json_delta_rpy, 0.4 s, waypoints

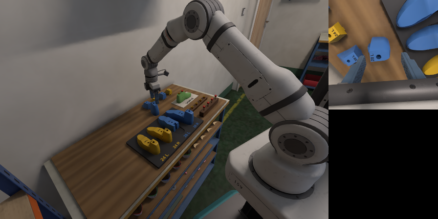R 187 -633 125, 0 0 -100, 5 100 0, 66. Base. Camera 462 78 589, -34 -74 -58, -88 47 -8

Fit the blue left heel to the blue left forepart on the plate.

{"arm": {"position": {"x": 3.8, "y": -6.4, "z": -7.8}, "rotation": {"roll": -0.3, "pitch": -0.1, "yaw": -0.5}}, "base": {"forward": -0.1, "left": 0.0, "turn_left": 0.0}}
